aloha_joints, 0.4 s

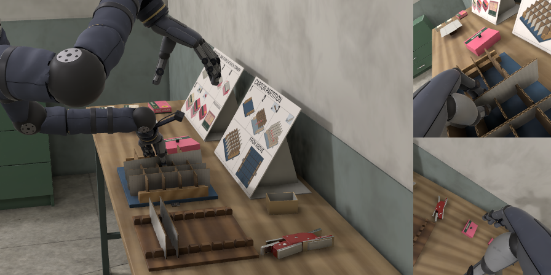R joints 87 27 -66 104 -123 101 -113, 557 -70 463, 0 0 -100, 100 0 0, 96, tips 15 -12 123, 21 106 124, 4 106 125, -13 107 122, -28 104 102. L joints 11 27 -2 77 -13 -77 99, 507 526 55, 24 6 -97, 7 -100 -5, 0, tips 16 -39 124, 23 -54 125, 7 -52 125, -10 -43 55, -22 -42 51. Torso joints 854. Base. Camera 509 -1454 789, 6 95 -31, 100 -7 -1
[0.193, 0.478, -0.029, 1.343, -0.235, -1.348, 1.726, 0.00, 0.016, -0.039, 0.124, 0.023, -0.054, 0.125, 0.007, -0.052, 0.125, -0.010, -0.043, 0.055, -0.022, -0.042, 0.051, 1.522, 0.472, -1.151, 1.823, -2.153, 1.760, -1.980, 1.00, 0.015, -0.012, 0.123, 0.021, 0.106, 0.124, 0.004, 0.106, 0.125, -0.013, 0.107, 0.122, -0.028, 0.104, 0.102, 0.854, 0.000, 0.000, 0.000]

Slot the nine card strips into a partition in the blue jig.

[0.173, 0.473, -0.012, 1.395, -0.257, -1.377, 1.754, 0.10, 0.016, -0.033, 0.124, 0.024, -0.060, 0.125, 0.007, -0.059, 0.125, -0.010, -0.043, 0.055, -0.022, -0.042, 0.051, 1.522, 0.472, -1.151, 1.822, -2.153, 1.761, -1.981, 1.00, 0.015, -0.012, 0.123, 0.021, 0.106, 0.124, 0.004, 0.106, 0.125, -0.013, 0.107, 0.122, -0.028, 0.104, 0.102, 0.854, 0.000, 0.000, 0.000]
